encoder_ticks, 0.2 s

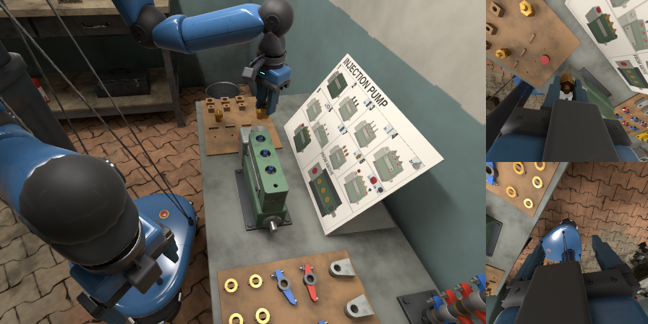R joints 30 -8 121 0 -113 0, 333 -360 182, 0 0 -100, -50 -87 0, 94. L joints -14 15 93 0 -108 59, 513 111 178, 1 0 -100, 71 -70 0, 27. Torso joints 795. Base. Camera 476 -474 590, -2 67 -74, 100 7 3
2387,1954,3428,2049,762,2050,94,1891,2221,3102,2045,825,2722,27,795,0,0,2048

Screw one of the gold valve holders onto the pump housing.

2388,1953,3428,2049,762,2050,94,1841,2252,3097,2047,795,2875,19,795,0,0,2048
